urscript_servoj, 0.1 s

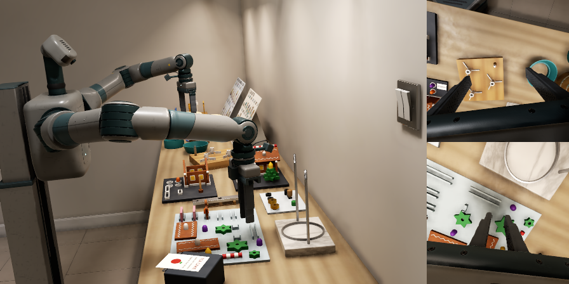R joints 111 58 -124 80 -75 77 5, 636 -521 87, -1 1 -100, 19 -98 -1, 31. L joints 115 65 -101 101 -78 99 -128, 553 450 226, 0 0 -100, -28 96 0, 128. Torso joints 609. Base. Camera 411 -1873 643, 10 97 -23, 99 -13 -8
servoj([1.9440, 1.0122, -2.1698, 1.3937, -1.3112, 1.3386, 0.0955]) # right
rq_move(194) # right
servoj([2.0035, 1.1431, -1.7654, 1.7603, -1.3574, 1.7313, -2.2427]) # left
rq_move(0) # left
set_torso([0.609])
set_base([0.000, 0.000, 0.0000])

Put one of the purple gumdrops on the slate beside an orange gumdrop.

servoj([1.8899, 0.9802, -2.1686, 1.2410, -1.2876, 1.3189, -0.0232]) # right
set_base([0.000, 0.000, 0.0006])
